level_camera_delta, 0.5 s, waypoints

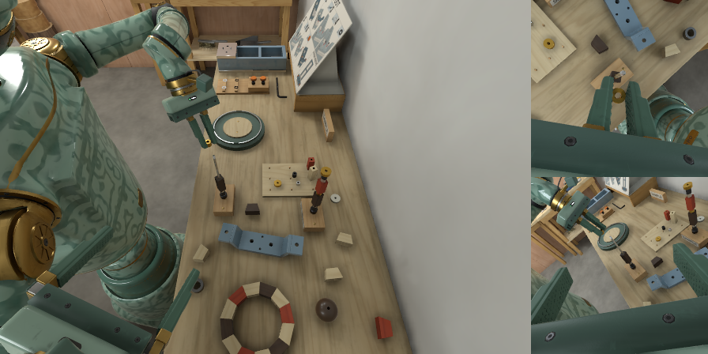R -146 314 102, 26 33 91, 89 28 -35, 110. L -139 446 434, 29 88 -38, -80 -1 -61, 15. Base. Camera 705, 0 81 59, 100 0 0

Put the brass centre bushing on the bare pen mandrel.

R500500500 L510504483500500500495 B500500500
